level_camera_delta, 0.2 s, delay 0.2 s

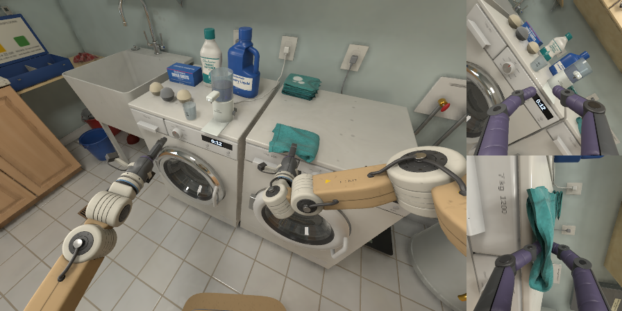R 205 454 461, 38 15 91, 6 -99 14, 3, tips 0 -9 147, 0 10 148. L -229 401 435, 20 8 98, 58 -81 -5, 24, tips 0 21 146, 0 -20 146. Base. Head 3 46. Camera 477, 0 72 69, 100 0 0

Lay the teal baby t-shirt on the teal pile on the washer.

R504473509483500507497t500525487i500465479 L500500500500500500501t500501500i500500500 B500500500
